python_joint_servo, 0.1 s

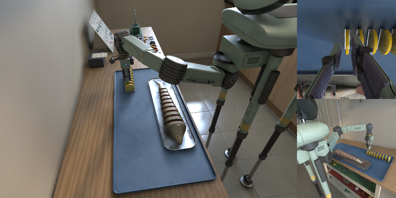R joints -29 113 87 92 67 92 -64, 722 -179 105, 0 0 -100, 0 -100 0, 18. Torso joints 563. Base. Camera 708 758 700, -9 -77 -63, -99 14 -2
arm.servo_j([-0.506, 1.969, 1.515, 1.599, 1.172, 1.605, -1.113])
arm.gripper.move(0.018)
torso.move(0.563)
base.move(0.000, 0.000, 0.000)

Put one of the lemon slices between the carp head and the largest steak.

arm.servo_j([-0.514, 1.962, 1.521, 1.631, 1.179, 1.588, -1.131])
